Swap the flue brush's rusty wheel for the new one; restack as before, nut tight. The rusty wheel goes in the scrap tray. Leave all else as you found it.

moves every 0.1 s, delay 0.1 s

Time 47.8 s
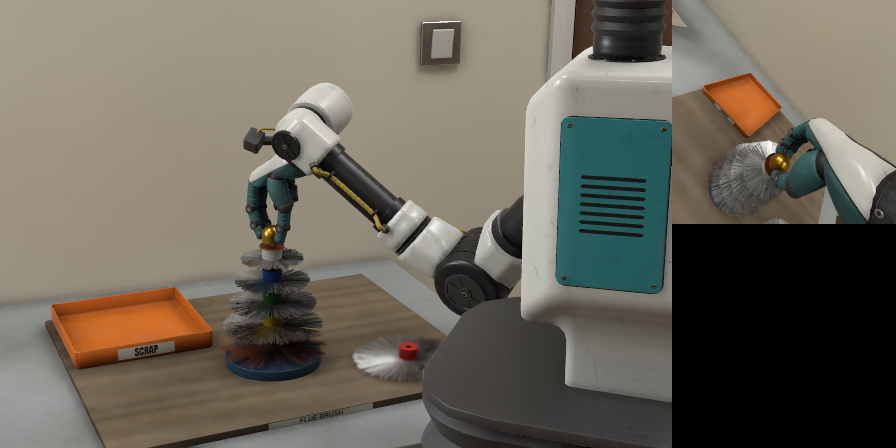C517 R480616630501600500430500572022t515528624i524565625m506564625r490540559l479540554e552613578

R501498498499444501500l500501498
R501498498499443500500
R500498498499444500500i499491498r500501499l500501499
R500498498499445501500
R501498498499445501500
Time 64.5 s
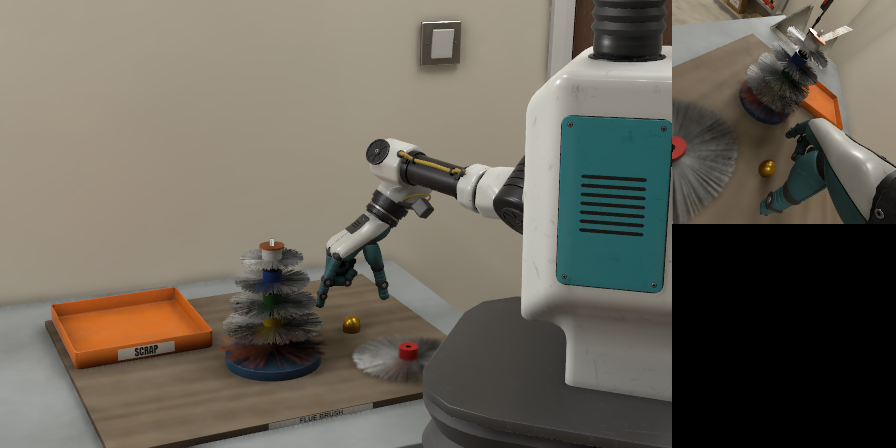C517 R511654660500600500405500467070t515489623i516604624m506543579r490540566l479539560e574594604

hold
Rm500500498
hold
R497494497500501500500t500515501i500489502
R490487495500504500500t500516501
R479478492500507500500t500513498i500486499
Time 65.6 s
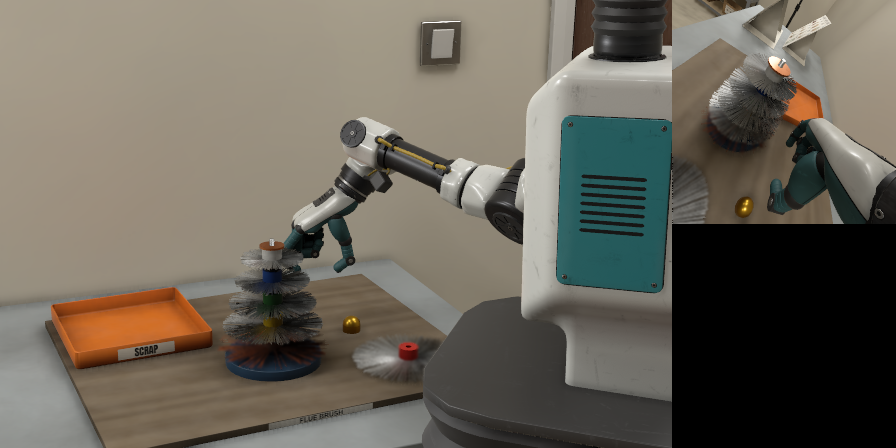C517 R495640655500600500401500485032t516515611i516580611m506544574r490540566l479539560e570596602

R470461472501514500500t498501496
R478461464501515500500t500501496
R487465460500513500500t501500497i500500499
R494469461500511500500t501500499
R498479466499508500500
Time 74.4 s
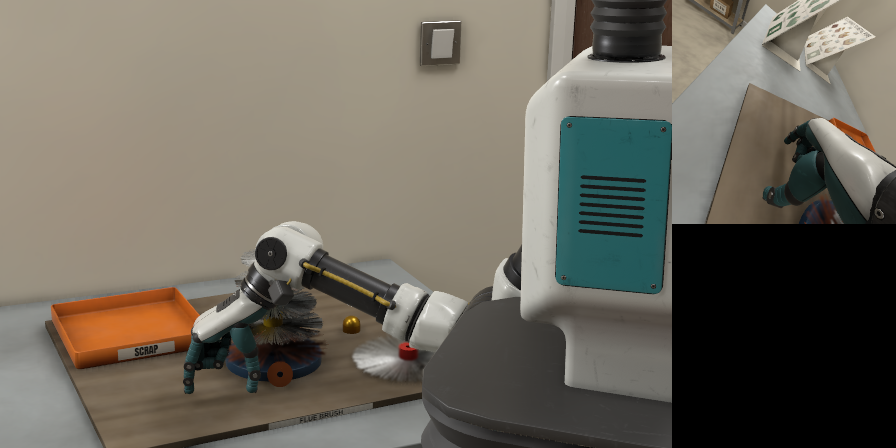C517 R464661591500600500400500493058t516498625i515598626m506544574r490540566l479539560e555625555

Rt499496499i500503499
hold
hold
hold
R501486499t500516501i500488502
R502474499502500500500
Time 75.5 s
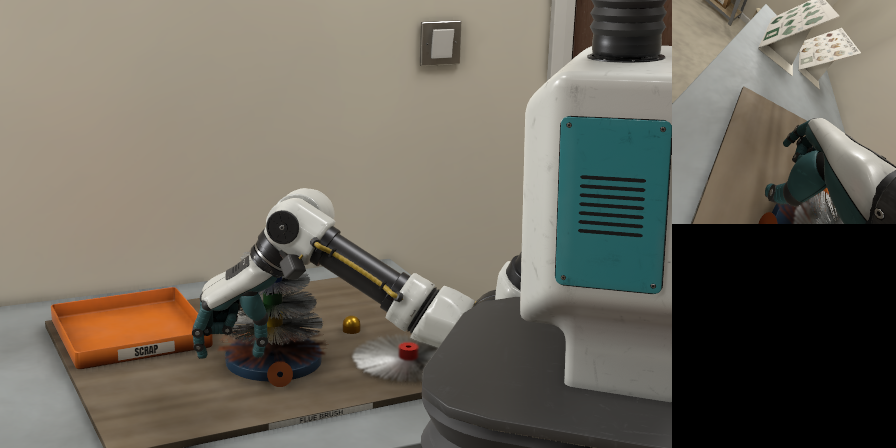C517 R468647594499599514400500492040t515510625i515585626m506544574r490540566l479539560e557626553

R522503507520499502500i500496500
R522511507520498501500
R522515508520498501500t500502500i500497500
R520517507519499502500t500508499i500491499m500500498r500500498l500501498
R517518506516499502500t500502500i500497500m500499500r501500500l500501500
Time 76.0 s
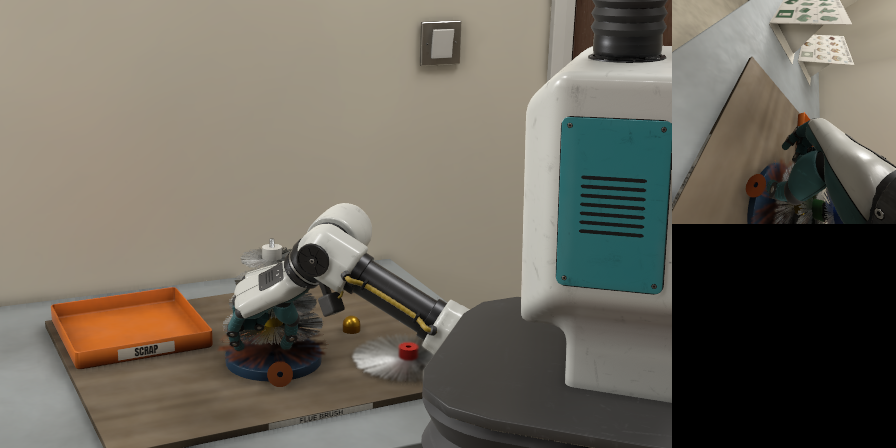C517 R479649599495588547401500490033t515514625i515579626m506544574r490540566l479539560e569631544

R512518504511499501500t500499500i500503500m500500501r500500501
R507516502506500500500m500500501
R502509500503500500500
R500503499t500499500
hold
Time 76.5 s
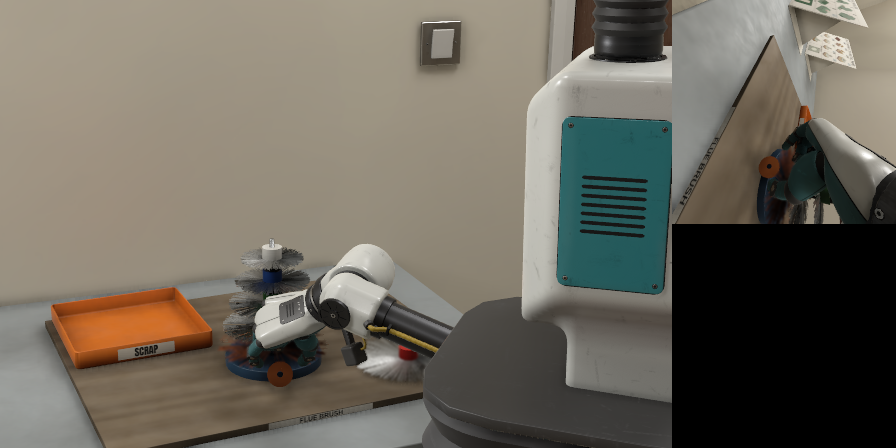C517 R485657602493579561401500489031t515515624i515579625m506543574r490540566l478540560e577633538

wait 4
R499499500
hold
hold
hold
R500505504
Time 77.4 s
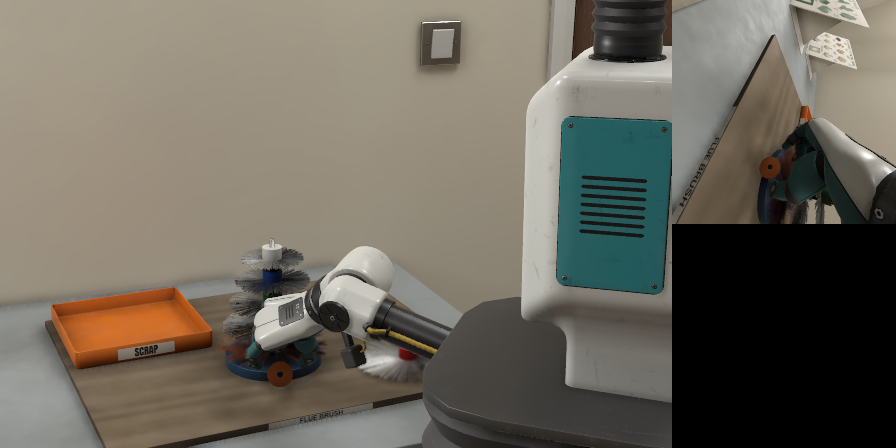C517 R484657602493579561401500488032t515515624i515579625m506544574r490540566l478540560e577633538

R499512510
R499516512
R499513511
R499507505
hold
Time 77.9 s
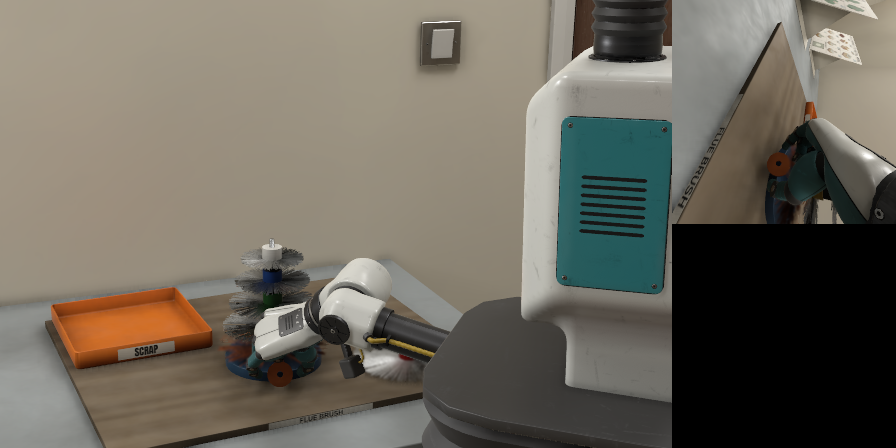C517 R484663607493579561401500489032t515515624i515579625m506544574r490540566l478540560e578632542

R500499499
hold
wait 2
Rt500505500i500495500
hold
Rt500505500i500495500
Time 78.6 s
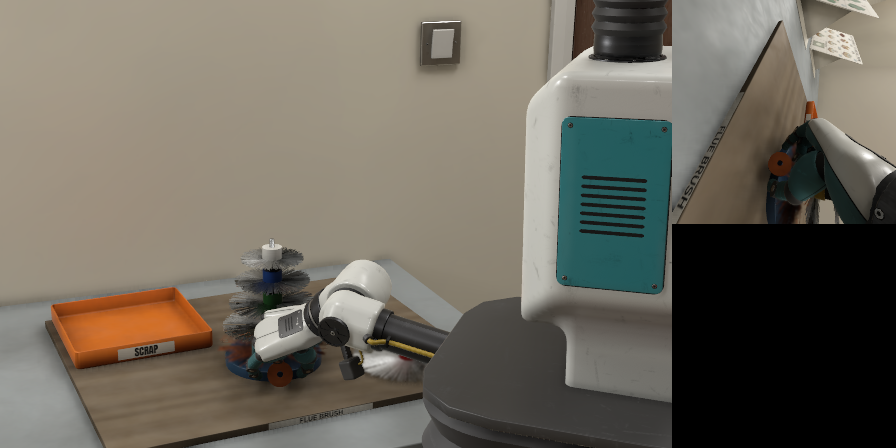C517 R484664607493579561401500488031t515515624i515578625m506544574r490540566l478540560e578632543

Rt500504500i500495500
Rt500504500i500495500
Rt500504500i500495500
Rt500504500i500495500
Rt500501500i500498500
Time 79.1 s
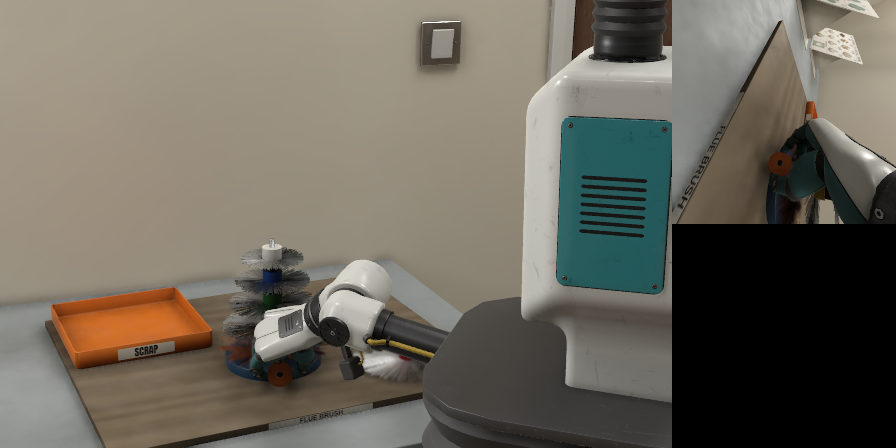C517 R484664607493579561401500488020t515522625i515570626m506543574r490540566l478540560e578632543

Rt500505499i500494499m500500499r500500499l501500499
Rt500509498i501491498m500500497r500500497l501500497
Rm500500497
Rt500510498i501490498m500500497r500500497l501500497
Rm500500497r500500497
Rm500500497l500500498
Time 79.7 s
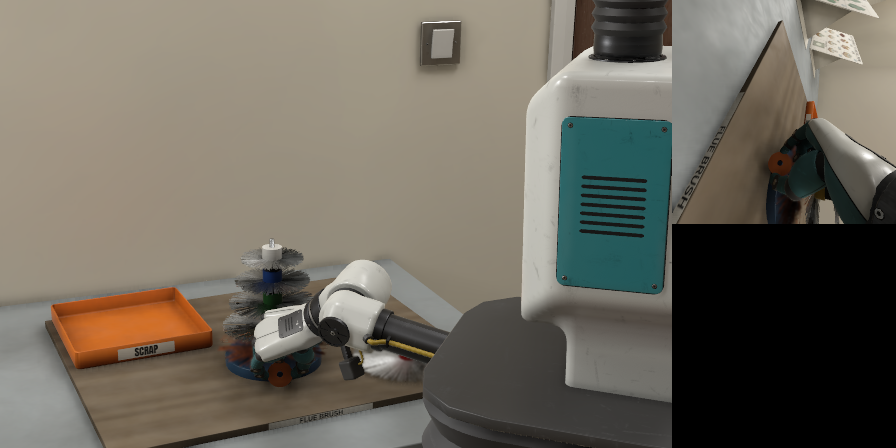C517 R484664607493579561401500488018t515524624i515569626m506543571r490540563l479540557e578632543

Rm500500497r500500497l500500498
hold
Rt501510498m500500497r500501497l500501498
hold
Rm500500497r500501498l500501498
hold
R500496494498500500500
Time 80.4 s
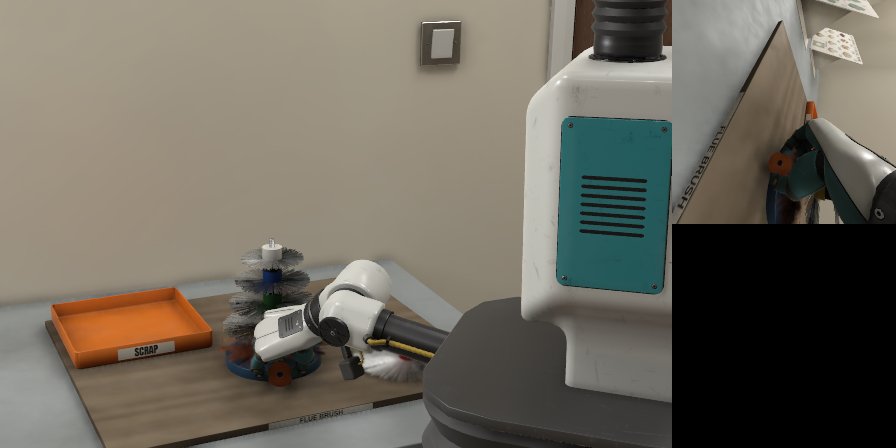C517 R484664607493579561401500488018t515524624i515569626m506544564r490541557l478541552e578632543

R501493486496500500500m500501499r500501499l500501499
R500490481493502500500
R497491481490504499500
R494491483487506499500r499502499
R493493486486508499500
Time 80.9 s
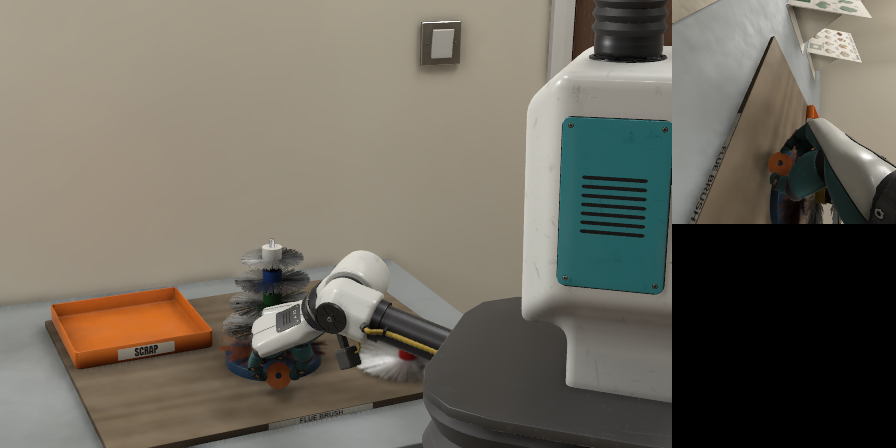C517 R483661600496585552400500492018t515524624i515569626m506545563r490542556l478542551e576632540

R492494488486508499500
R492495489486508500500
R491494489486508501500
R491495490486508501500
R491495491486508501500
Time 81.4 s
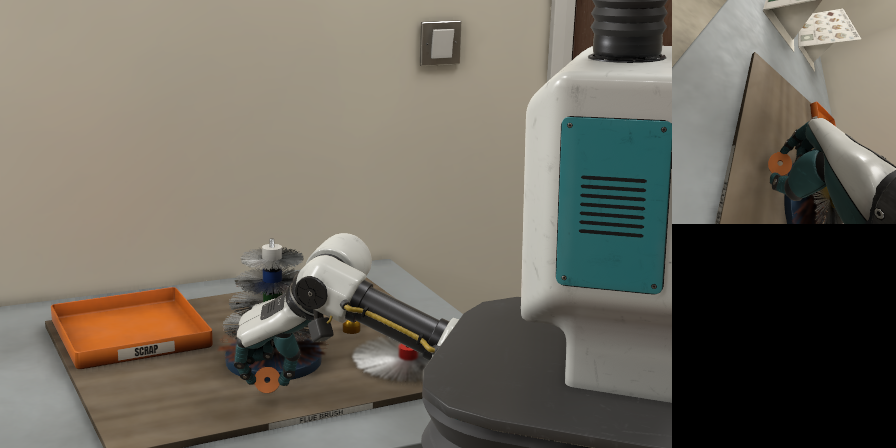C517 R479659594501595530400499506018t515524624i515569626m506545563r490543556l478542551e569631540

R491497492485508501500
R490497492486508502500
R489498493486508502500
R488498494486508503500
R488499494486508503500
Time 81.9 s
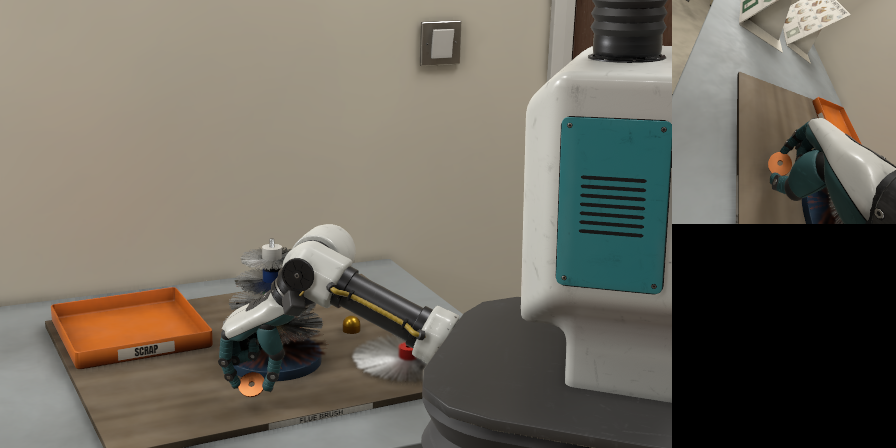C517 R474659589501600505402500520018t515524624i515569626m506545563r490543556l478542551e564630544

R488500495487508504500
R487500496487508504500
R486501496487508504500
R485500497487509505500
R486502497487509506500
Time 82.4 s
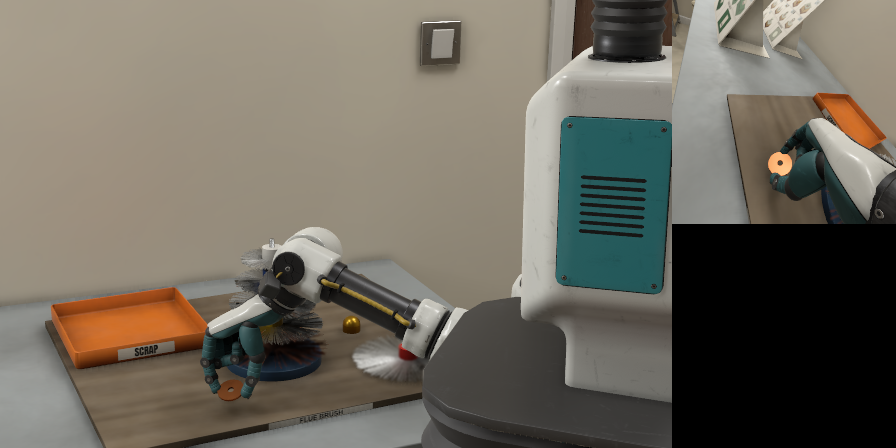C517 R467660586494598482406500534018t515524624i515569626m506545563r490543556l478542551e561629549

R487502497487508506500
R488504496488507505500
R489506497490506505500
R492510497494505504500
R496511498497503502500
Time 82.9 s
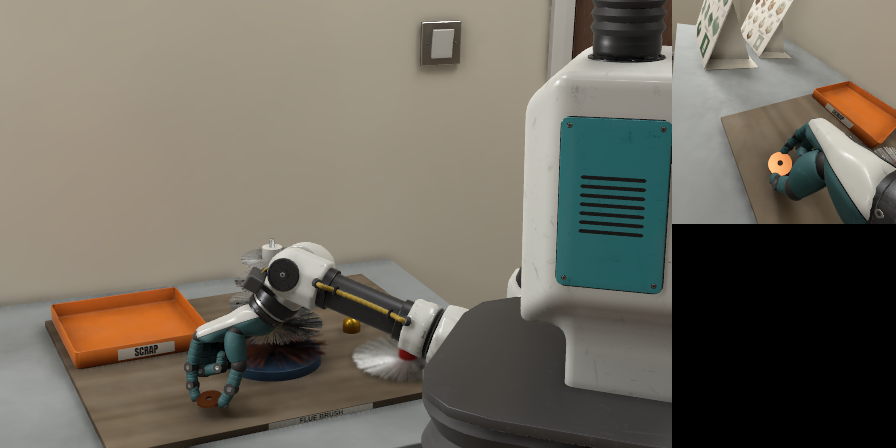C517 R460662585482591464411500546018t515524624i515569626m506545563r490543556l478542551e560628552

R500509498499501501500
R501504499
hold
hold
Rt500507499i501492498
Rt500502500i500497500
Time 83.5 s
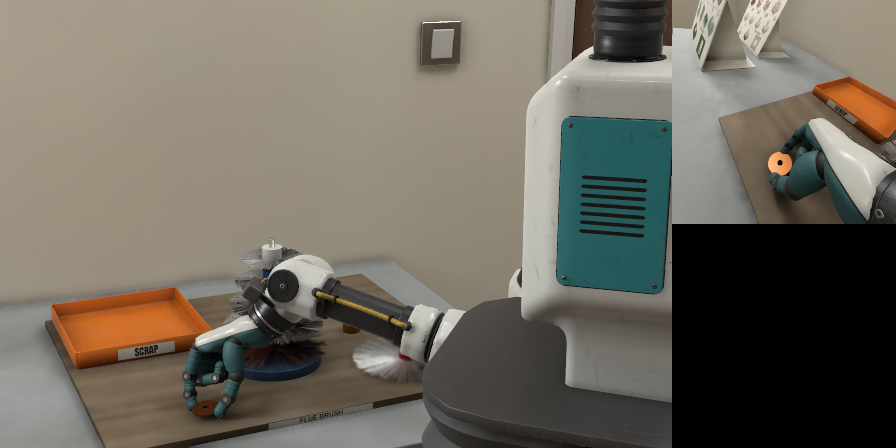C517 R459665585480590463412500547018t516524624i515569626m506545563r490543556l478542551e560628551

R500499499t500499500i500501500
Rt500497500i500503500
Rt500495500i500505500
Rt499491500i500510500m500499505r500498504l501498503
Rt499490500i500510500m500498507r500499503l500499503
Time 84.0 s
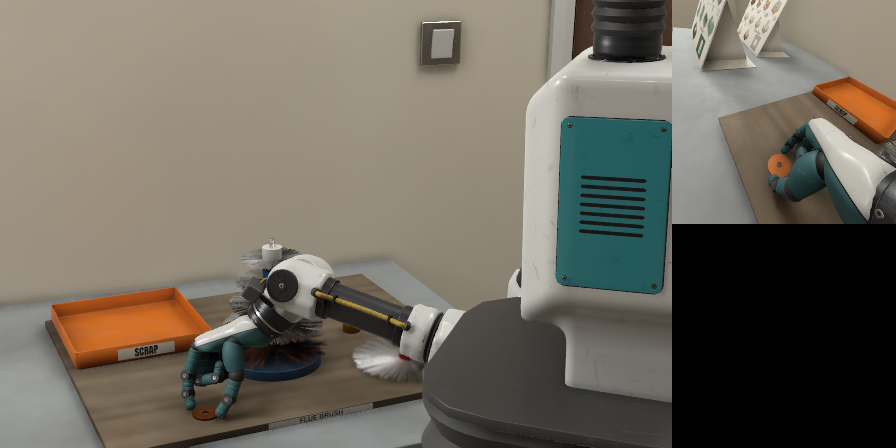C517 R459665585480591463412500547024t516520625i515573626m506544563r490543556l478542551e560628551

Ri500508499m500499507r500498506l501498505
Rt499495499i500501499m500500506r500500504l500499503
Ri500497500r500500504
Rm500501503r500500502l500500502
Rt499500500r500500502
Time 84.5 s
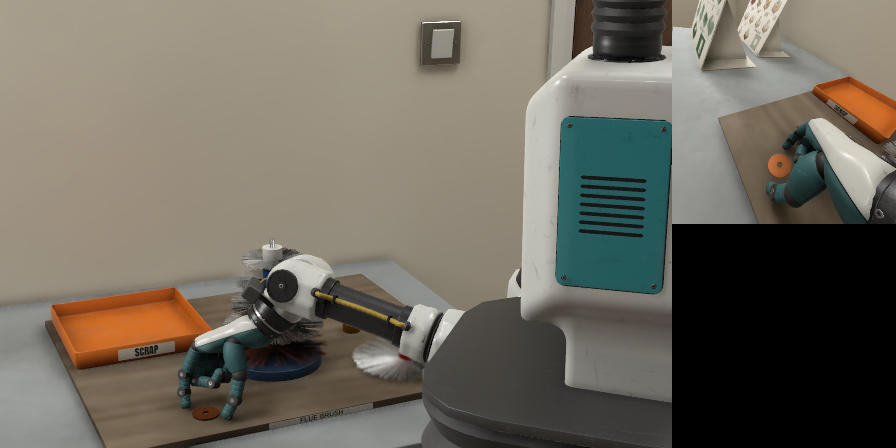C517 R459666585480591463412500547036t515510624i515579625m506543573r490541563l478540557e560628551

Rt500503501i500498500r500499503l501499503
Rt500508500i500494499m500500499r500499501l501500501
Rt501511500i501492499m500500497r500500497l501501497
Rt500510499i501492499r500500497l501501497
R500498499t499498501i500505501m500500502r500500502l500500502
Rr500500502l500500502
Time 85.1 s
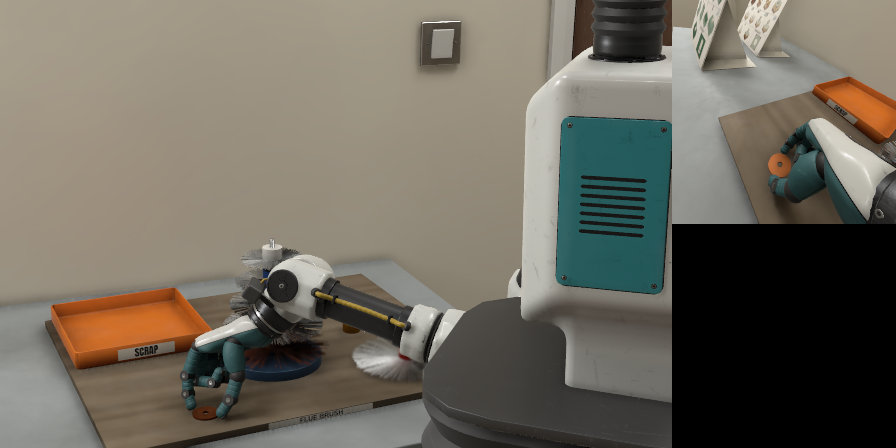C517 R459666585480591463412500547021t516521624i516571624m506544572r490541563l479540556e560628551

R501496499t499493501r500500502l500500502
R501495499t499495500r500500501
R501494499t500498500
R500495499t500501500l500499501
R500496499
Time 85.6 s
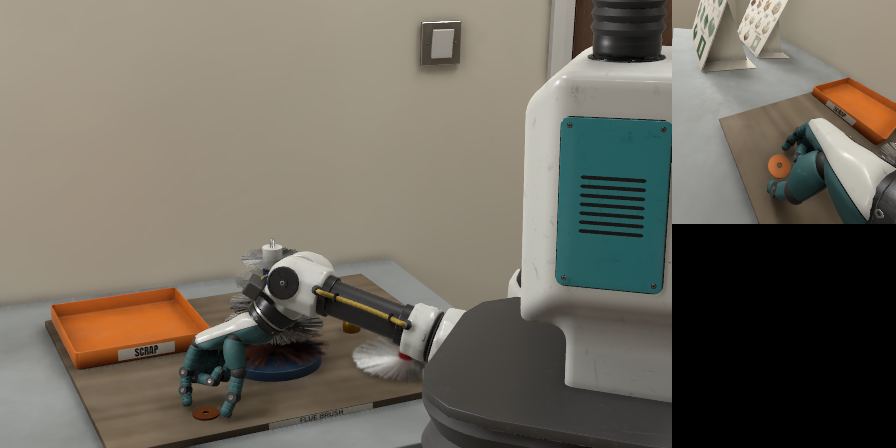C517 R460664585480591463412500547033t515513625i515578626m506544575r490540566l479540559e560628551

hold
hold
hold
R501487499t500504499i500496499m500500499
R501474499t500509499i500492499m500500497r500500498l501501498
R500459502500501500500t500503500i500497500m500500499r500499500l501500500
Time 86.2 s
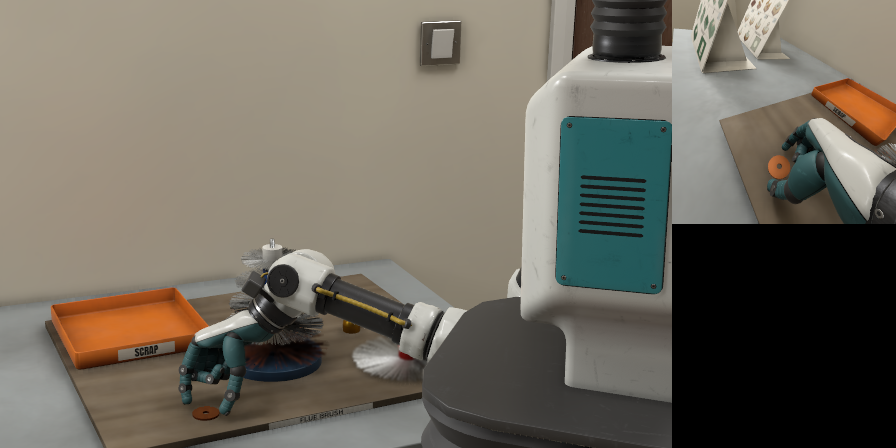C517 R460663585480591463412500547030t515516625i515577625m506544574r490540566l478539560e560628552

R500450505t500498500i500502500m500500501r500500501
R501446512499503500500r500500501l500500501
R501448518499505501500t500498500i500502500
R501452528498507501500
R501457535498509501500
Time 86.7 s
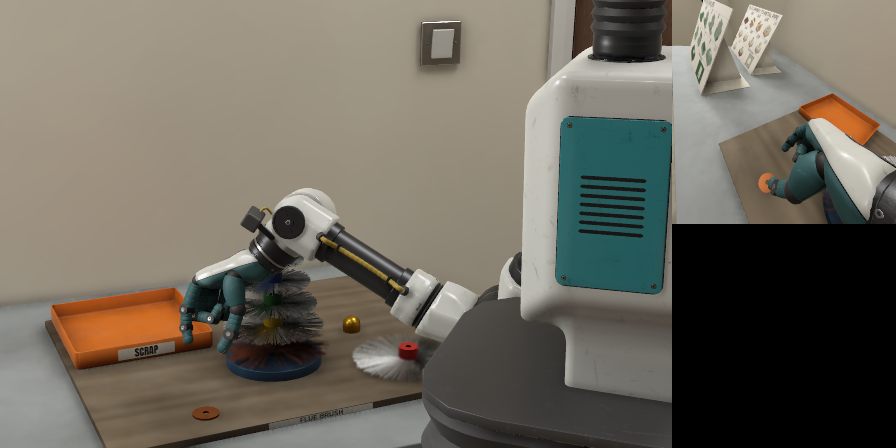C517 R460640589478590463414500551028t515517624i515576625m506544574r490540566l479539560e557625558

R502465542498511501500
R504471546498512502500
R508474548497513502500
R514474546497513503500
R524474541498514503500
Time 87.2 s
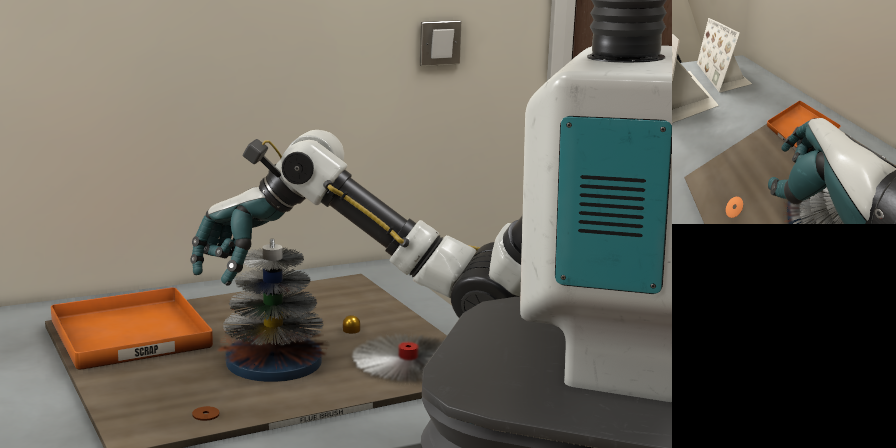C517 R461623611469588464425500566028t515517624i515576625m506544574r490540566l479539560e558617576

R533475535498513503500
R537479526499511502500
R537483519499510502500
R529492511499507501500
R520501507499504501500
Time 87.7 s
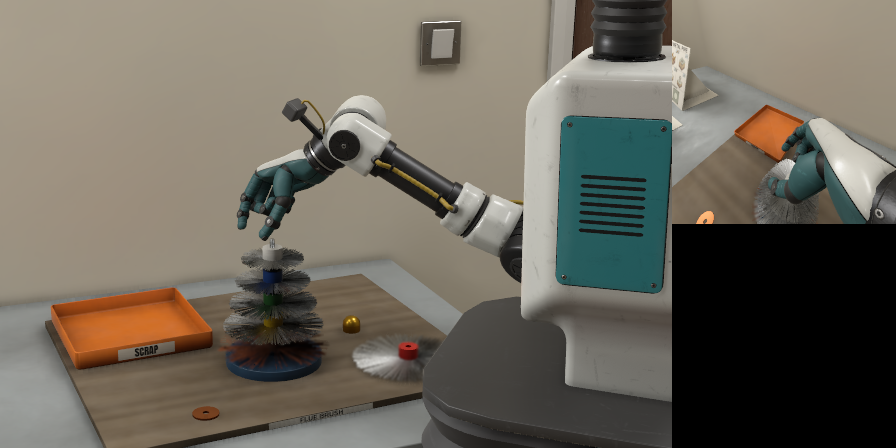C517 R476613628458585469441500581028t515517624i515576625m506544574r490540566l479539560e578607593

R510509503
R504512500500501500500
R500509499
hold
hold
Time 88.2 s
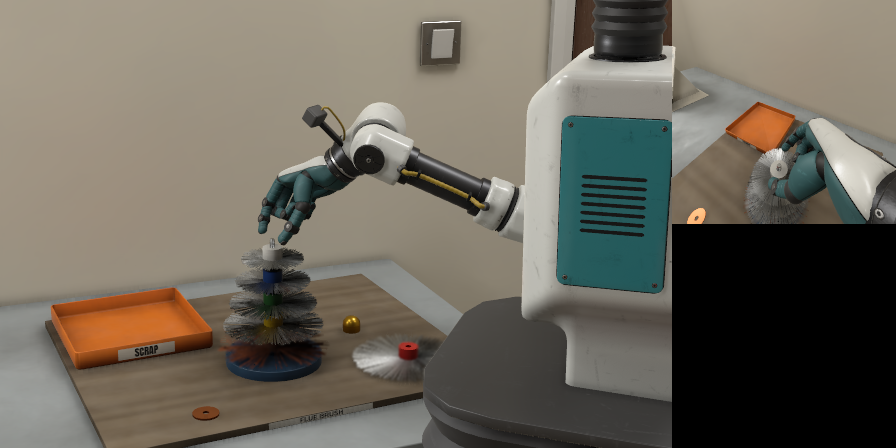C517 R481616630456585470444500583028t515517624i515576625m506544574r490540566l479539560e587605596

hold
R501505498t500506500i500496500
R501512498
R500514498t500505500i500496500
R500511498t500504500i500496500
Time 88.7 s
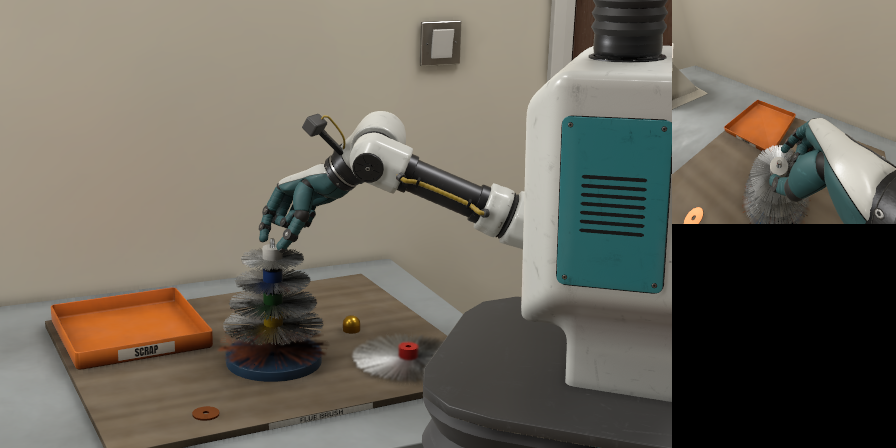C517 R481620630456585470444500583021t515522624i515573625m506544574r490540566l479539560e588606595

Rt500504500i500496500
R501501499t500504500i500496500
Rt500504500i500496500
Rt500505500i500496500
Rt500501500i500499500
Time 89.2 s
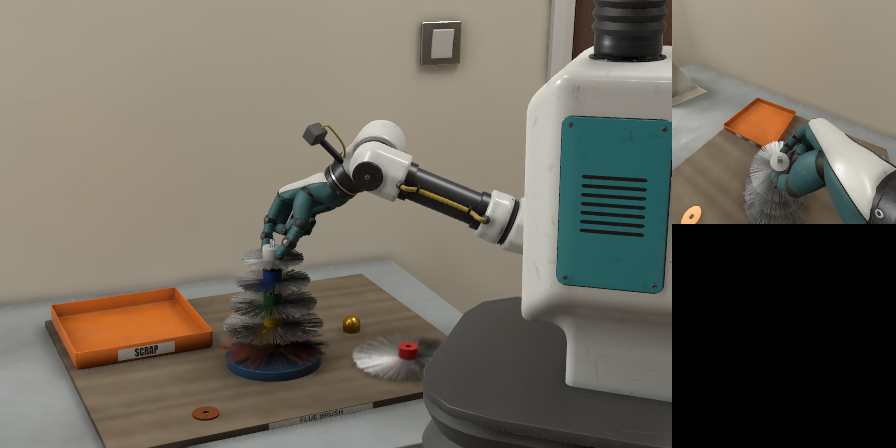C517 R481622630456585470444500583014t515527625i515568625m507544574r490540566l479539560e588607594

Rt500505499i501495499m500500499r500500499l500500499
Rt500510497i501491497m500500497r500500497l501500497
hold
Rt499508498i500493499m500500497r500500497l501501497
Rt499505499i500496500m500500497r500500497
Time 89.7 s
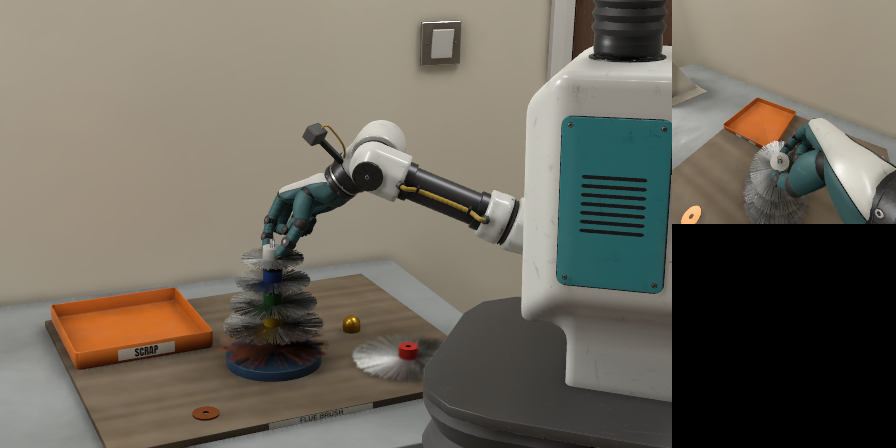C517 R481622630456585470444500583013t516528624i515567625m507544571r490540563l479539557e588607594

R500492499m500500497r500500497l500500498
R500482499t500505499m500500497r500501498l500500498
R500470498
R501464497
R505466491
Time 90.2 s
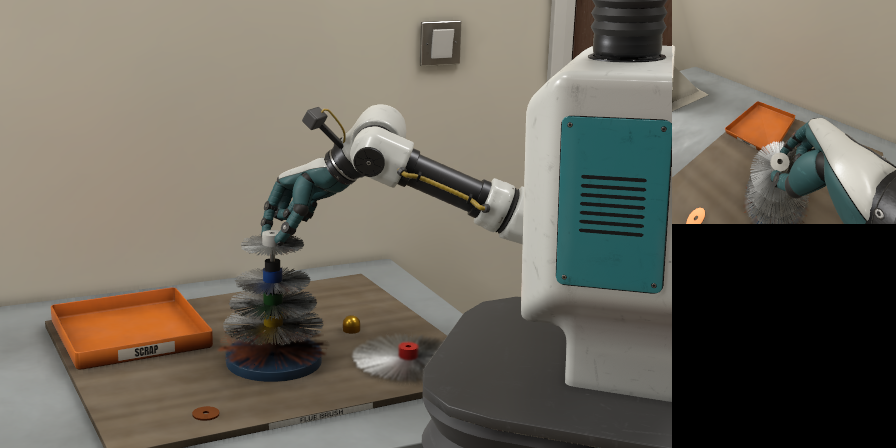C517 R481615630456585471444500583013t515527624i515567626m507544567r490541560l479540554e588605596

R511473482
R516487473t501507498i501494498r500501499
R519500468t501508498i501493498m500500499l500501499
R519515465t500509498i501492498m500500498r500501498
R518529466t500509498i501491498m500500497r499501498l500501498
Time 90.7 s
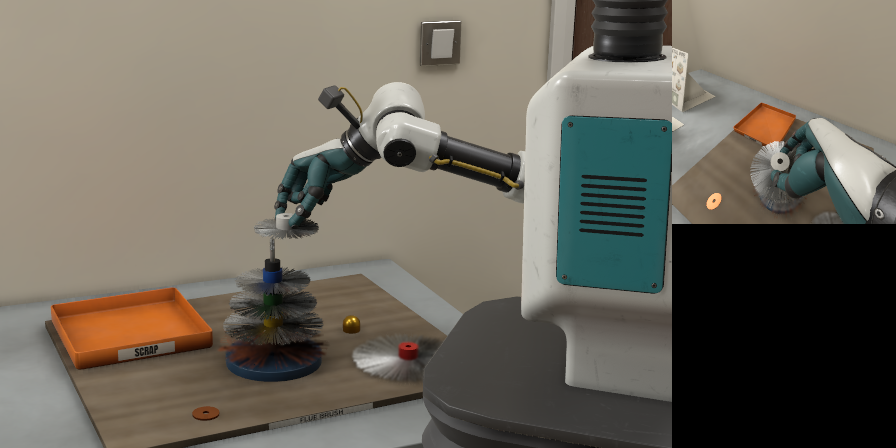C517 R488608620456585471445499583013t515528624i515567625m507544567r490542559l479541553e599594603

R517539468t500506499i501494499
R515544472t501504499i501496499m500500501l501500500
R514546474r500499501l501499502
R514546474m500500502r500499502
R514547475t500505499m500500502
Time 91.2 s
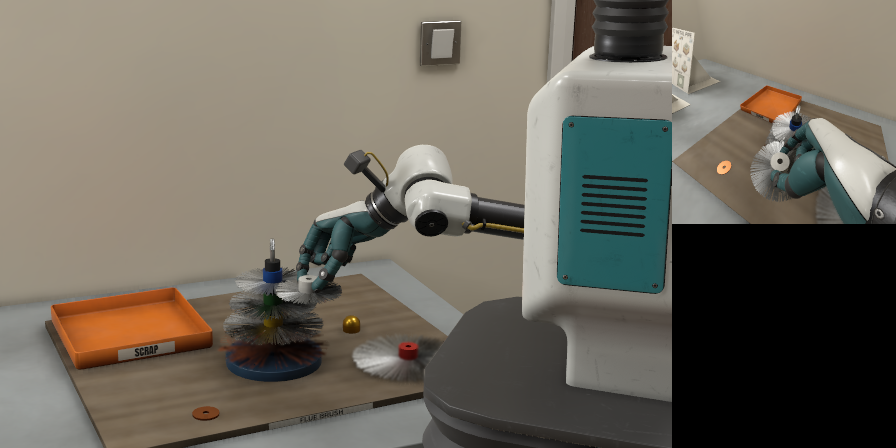C517 R496629605456585471444500583013t515527624i515567625m507544566r490542558l479540553e610603591

R513548476
R511548480
R508548485
R505542490
R502534495
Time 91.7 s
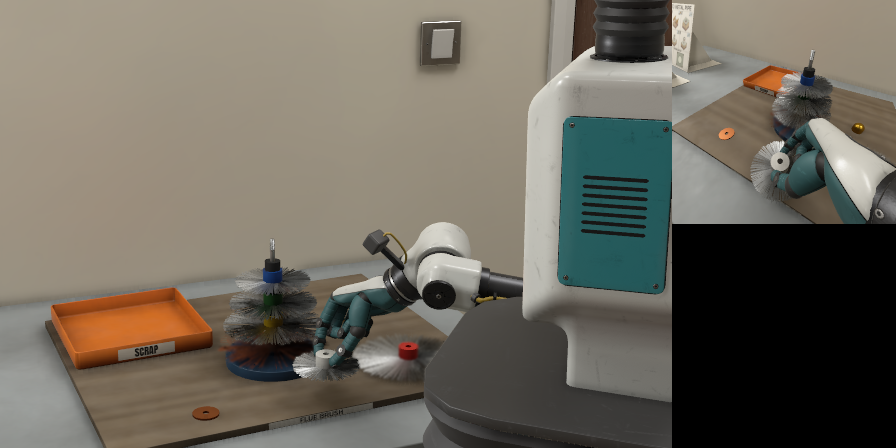C517 R502653595456585470444500583013t515528624i515567625m507544567r490541560l479540554e614620565

R500524498
R499516499
R499509499
hold
hold
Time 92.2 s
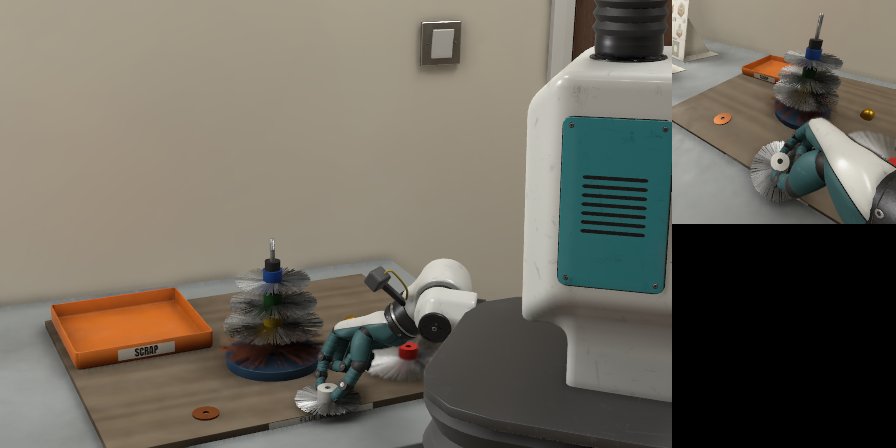C517 R503664595456585470444500583013t515528624i515567625m507544567r490541560l479540554e612624556

hold
Rt500502500i500498500
Rt501500500i500499500
R500497500t500498500i500502500
R500495500t500496500i500504500
R499485499t500493500i500507500m500500502r500500502l500500501
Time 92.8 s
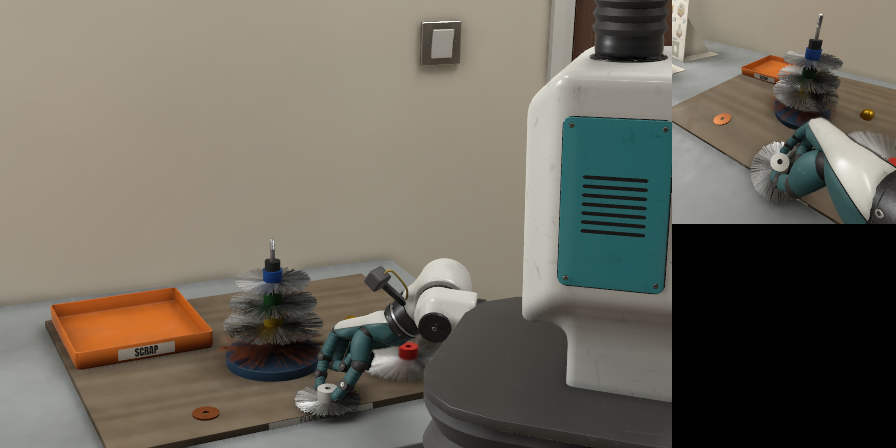C517 R503663595456585470444500583016t515526624i515569625m507544567r490541560l479540554e612624556

R499473500i500504500m500500504l500499503
R496458504m500500505r500500503l500499504
R493449510l500499504
R488445517m499500503r500500502l500500502
R485447523r500500502l501500501
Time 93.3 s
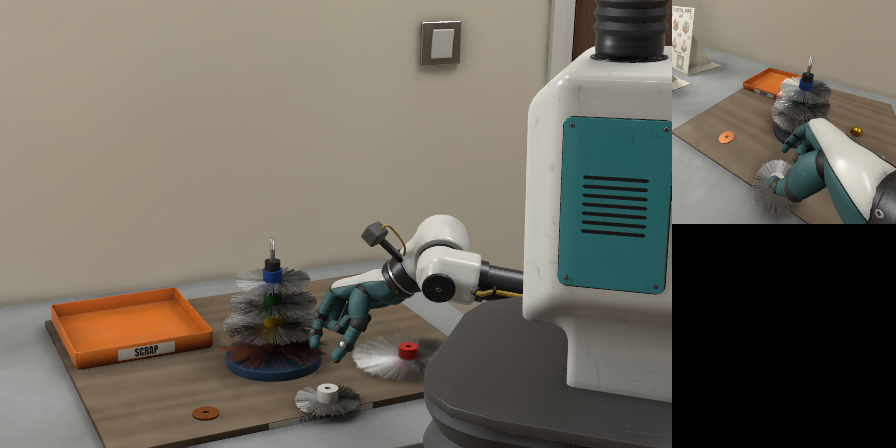C517 R501646598456585471444500583024t515519625i515574625m507544573r490541563l478539558e614619567

R482450527l501500501
R480451529
R480453531r500499501
R479454532
R477460535r500499501
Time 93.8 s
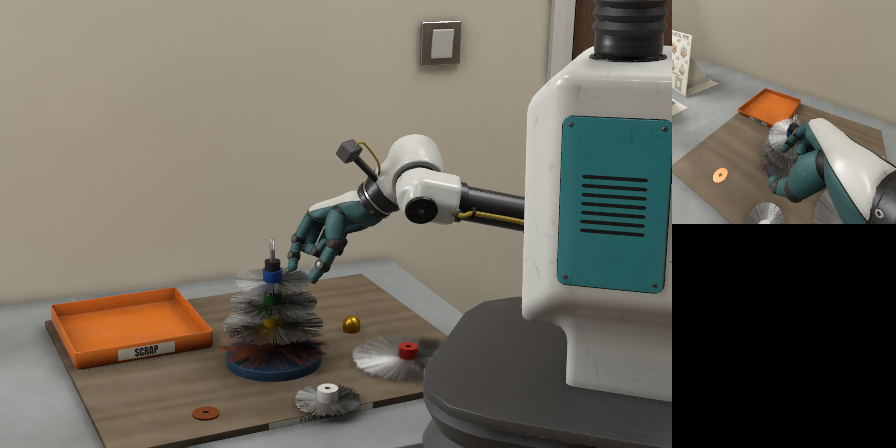C517 R492622612456585470444500583025t515519625i515574625m506544574r490541565l479539560e607602594

R476469536
R478481534
R482494528
R488512517
R494524507
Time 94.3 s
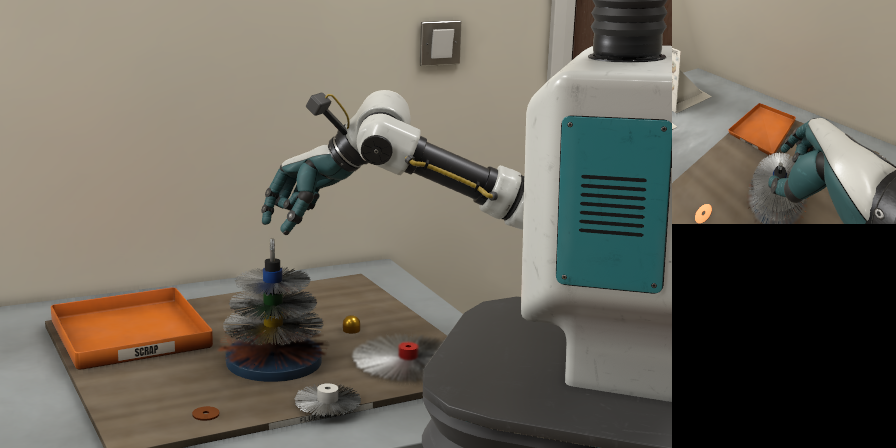C517 R482612629456585470444500583025t515519625i515574625m506544574r490540566l479539560e590601599

R499525501
R501519499
R501510499
hold
hold
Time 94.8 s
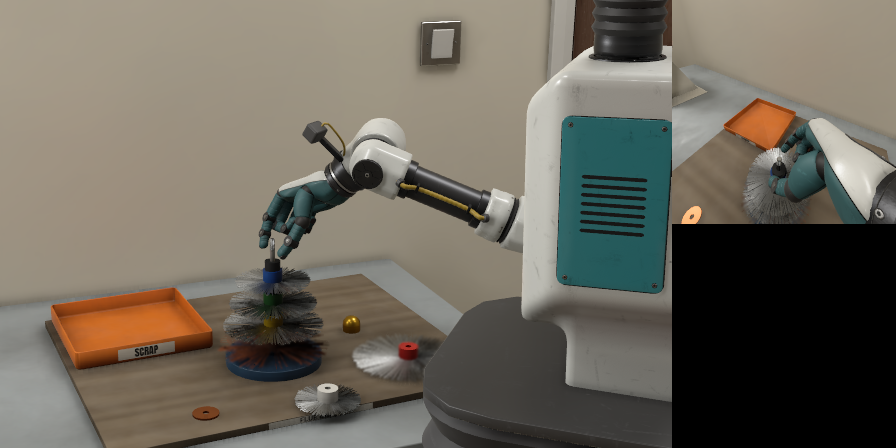C517 R481622630456585470444500583025t515519625i515574625m506544574r490540566l479539560e588607594

hold
R500506498t500505500i500495500
R500513498
R500515498t500505500i500495500
R500511498t500505500i500495500
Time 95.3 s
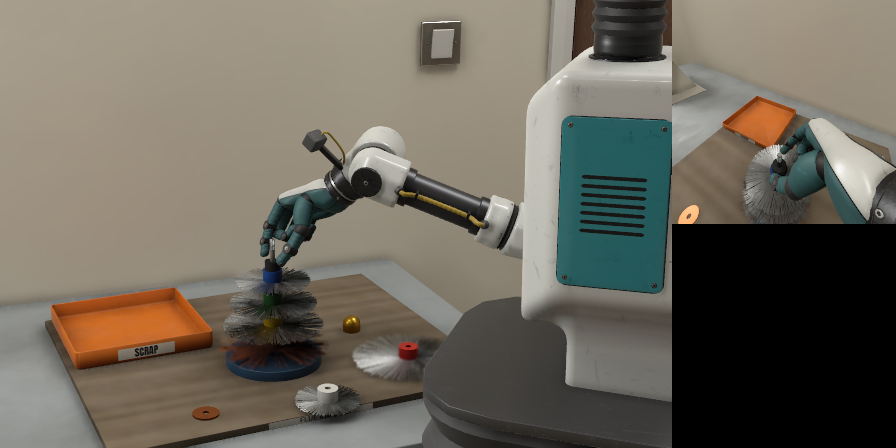C517 R481626630456585470444500583018t515524625i516570625m506544574r490540566l479539560e588608593

Ri499495500
R500501499t499504500i499495500
Rt500505500i500495500
Rt500505500i501494500
Rt500502499i500496499
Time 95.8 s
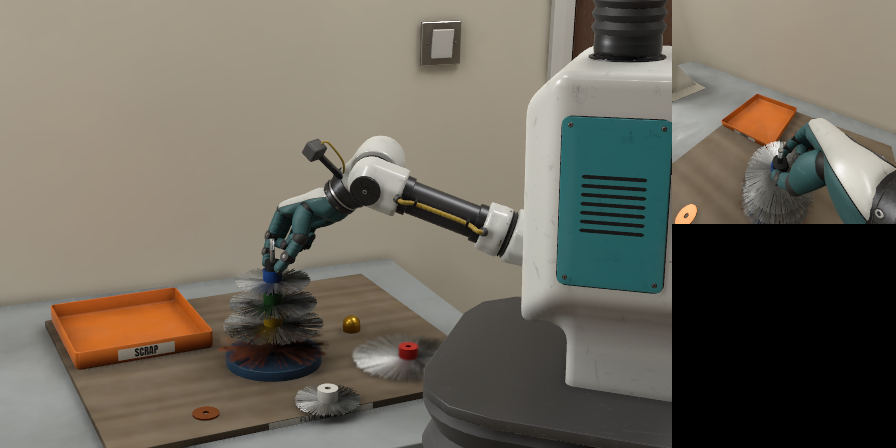C517 R481628630456585470444500583010t515529625i515564626m506544574r490540566l479539560e588610591

Rt500506498i501493498m500500498r500500498l500501498
Rt500509497i501491497m500500497r500500497l501500497
Rm500500497r500500497l501500497
Rt501510498i501491498m500500497r500500497l501500497
R500492499m500500497r500500497
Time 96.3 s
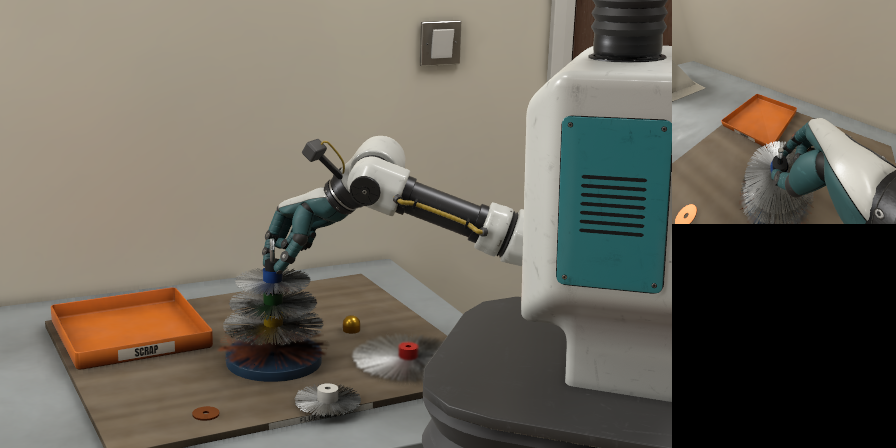C517 R481628630456585470444500583009t515529624i515562625m506544571r490540563l479539557e588610591

R500480499m500500497r500500497l500500498
R500468499m500500497r500501497l500500498
R500460498
R503464495m500500497r500501497l500501498
R506475489
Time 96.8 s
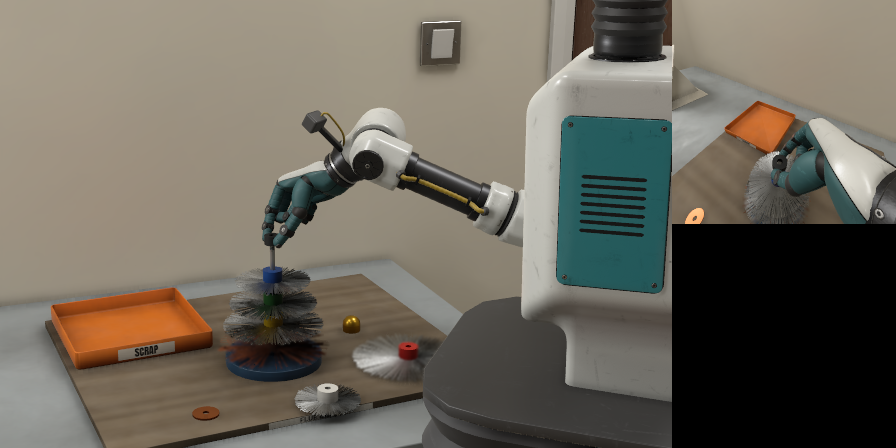C517 R481616630456585471444500583009t515530625i515562626m506544567r490541559l479539553e587605595

R512491479m500500497r500501498
R518506469m500500497l500501499
R521521464
R521532463m500501499r499501499l500501499
R520539465
